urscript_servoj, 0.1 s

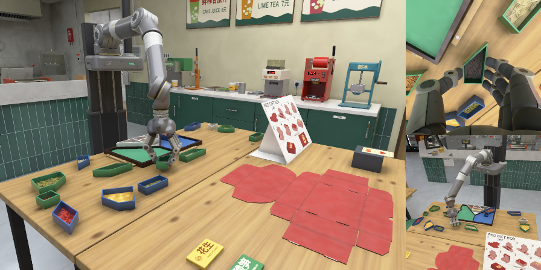R joints -12 79 -21 65 21 48 -83, 726 10 55, 2 2 -100, 61 79 3, 44, tips 0 -34 176, 30 33 178, 0 33 178, -30 33 178. Torso joints 976. Base. Camera 1636 -419 448, -79 54 -28, 56 83 2
servoj([-0.2127, 1.3705, -0.3636, 1.1363, 0.3728, 0.8322, -1.4491])
rq_move(181)
set_thumb([0.000, -0.034, 0.176])
set_index([0.030, 0.033, 0.178])
set_middle([0.000, 0.033, 0.178])
set_ring([-0.030, 0.033, 0.178])
set_torso([0.976])
set_base([0.000, 0.000, 0.0000])

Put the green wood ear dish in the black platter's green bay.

servoj([-0.2198, 1.3048, -0.3661, 1.1969, 0.3603, 0.8403, -1.4538])
rq_move(206)
set_thumb([0.000, -0.025, 0.173])
set_index([0.030, 0.027, 0.177])
set_middle([0.000, 0.028, 0.177])
set_ring([-0.030, 0.027, 0.177])
set_base([0.000, 0.000, -0.0003])
